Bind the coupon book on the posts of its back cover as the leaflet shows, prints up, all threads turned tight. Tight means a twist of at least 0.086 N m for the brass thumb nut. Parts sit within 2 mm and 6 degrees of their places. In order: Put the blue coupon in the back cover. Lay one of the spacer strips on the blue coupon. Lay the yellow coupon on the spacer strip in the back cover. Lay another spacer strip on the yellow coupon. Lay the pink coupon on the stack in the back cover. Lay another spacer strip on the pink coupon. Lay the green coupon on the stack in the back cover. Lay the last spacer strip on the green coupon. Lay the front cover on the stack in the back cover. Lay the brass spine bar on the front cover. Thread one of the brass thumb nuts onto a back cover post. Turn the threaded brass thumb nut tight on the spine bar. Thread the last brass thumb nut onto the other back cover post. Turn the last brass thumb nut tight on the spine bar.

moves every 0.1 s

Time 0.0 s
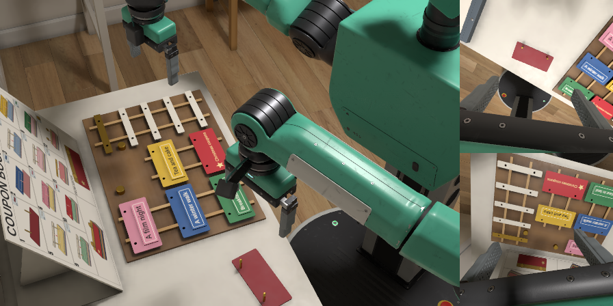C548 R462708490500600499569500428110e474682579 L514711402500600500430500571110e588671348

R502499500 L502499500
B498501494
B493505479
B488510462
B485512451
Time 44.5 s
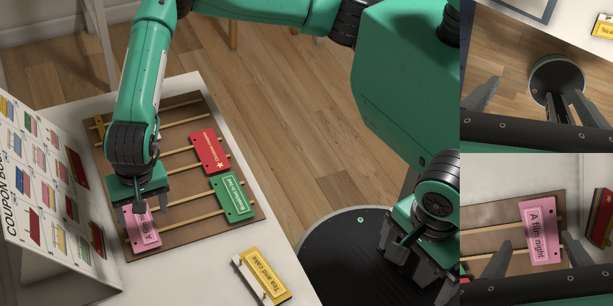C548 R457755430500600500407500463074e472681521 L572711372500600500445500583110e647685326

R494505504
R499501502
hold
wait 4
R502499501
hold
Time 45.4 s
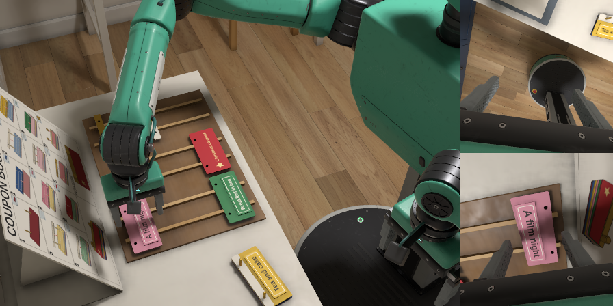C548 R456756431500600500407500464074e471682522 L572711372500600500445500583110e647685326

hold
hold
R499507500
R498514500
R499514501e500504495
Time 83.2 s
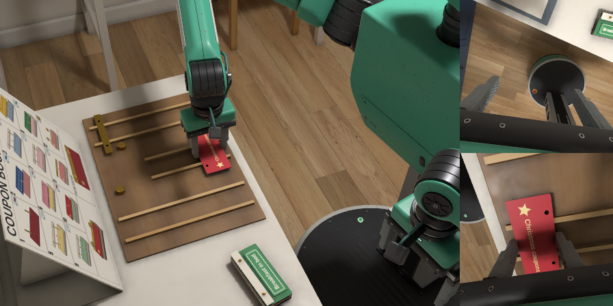C548 R489762482500600500407500464057e481684572 L572711373500600500445500583110e647685326

R504486493500499500500
R507485485500498500500
R511485473500497500500e491484469
R515487463500497500500e489481455
R518489456500498500500
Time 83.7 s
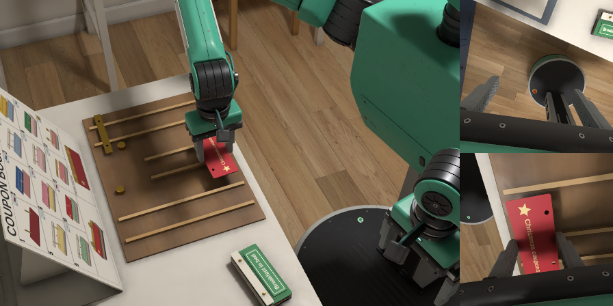C548 R494755470500600501408500460057e477677559 L572711373500600500445500583110e647685326

R519492454499498500500
R519494454499497500500
R519495454499497500500e497491444
R519496454500497500500
R519497453
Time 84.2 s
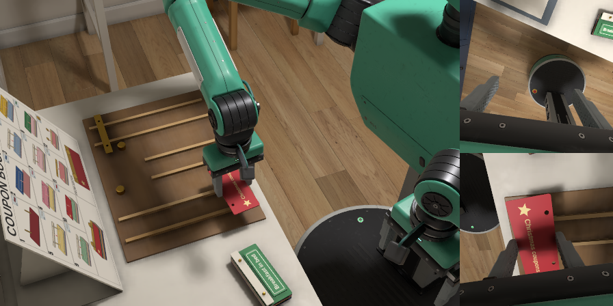C548 R504752444500600501410501455057e474671528 L572711372500600500445500583110e647685326

R519499454499498500500
R519499454499497500500
R519500454499497500500e510501450
R519502454499497501500e513501451
R518504458499497501500e513505455
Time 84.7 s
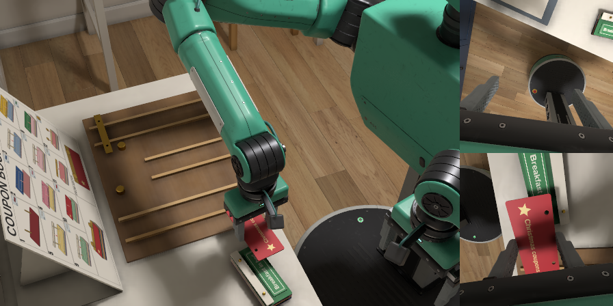C548 R515752417500600501413500451057e479672499 L572711372500600500445500583110e647685326

R515505463499497500500e512508462
R510507474499498500500
R507509484499498500500
R503506493
R501501499
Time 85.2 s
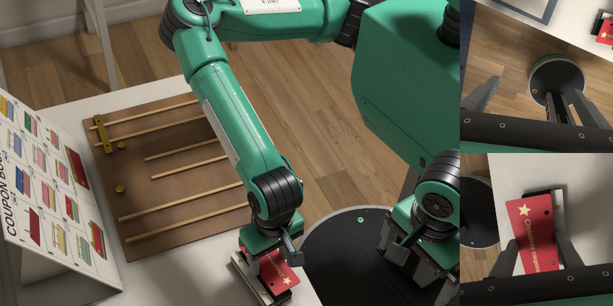C548 R520756404500600500415500448057e483675486 L572711372500600500445500583110e647685326

hold
hold
R493500497
R487502492500499500500
R490503495
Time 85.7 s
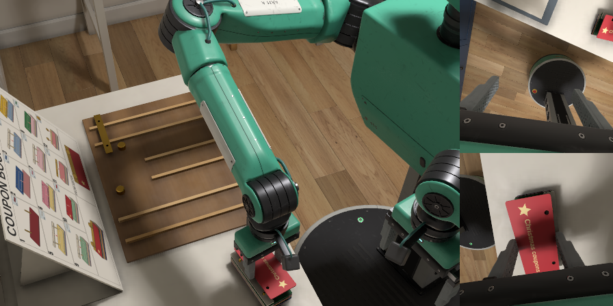C548 R517757402500600500415500447057e483676485 L572711372500600500445500583110e647685326

R497503499
R500502501
R501502502
R500503502
R500504502
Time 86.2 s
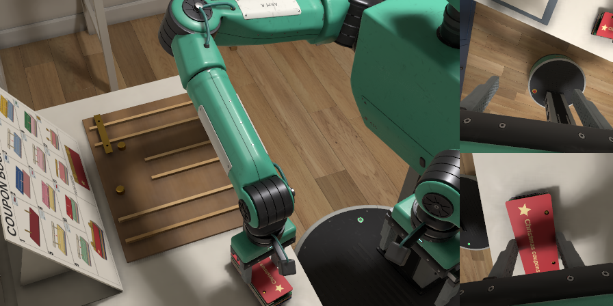C548 R516759401500600500415500447057e483678485 L572711372500600500445500583110e647685326

R500504501
R501504501
hold
hold
hold
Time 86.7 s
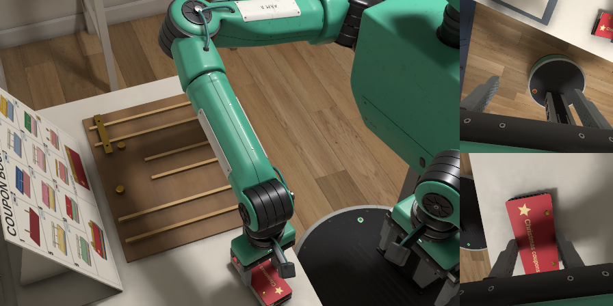C548 R517761401500600500415500447057e483679484 L572711372500600500445500583110e647685326

hold
hold
R500499501500500500510
R500499501500500500508
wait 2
R500495502
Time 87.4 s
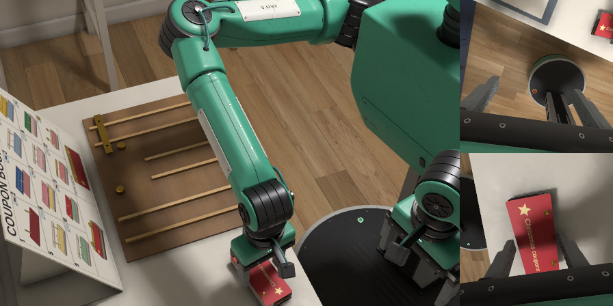C548 R516761401500600500415500447065e483679484 L572711372500600500445500583110e647685326

R500489502
R497485505500501500465
R492485510
R484487519500502500500
R475489528
